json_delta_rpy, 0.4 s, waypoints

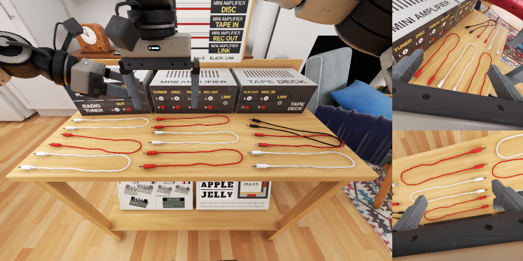R 399 58 188, 0 0 -100, 0 100 0, 110. L 483 148 182, 31 -85 -43, -92 -39 9, 110. Base. Head -1 41. Camera 124 -1 344, 75 -1 -66, -2 -100 0

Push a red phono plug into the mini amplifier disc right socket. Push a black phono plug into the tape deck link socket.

{"left": {"position": {"x": -4.7, "y": 15.9, "z": -37.1}, "rotation": {"roll": 16.8, "pitch": 1.9, "yaw": -4.1}}, "base": {"forward": -0.1, "left": -0.1, "turn_left": 0.0}, "head": {"pan": 0.2, "tilt": -0.1}}
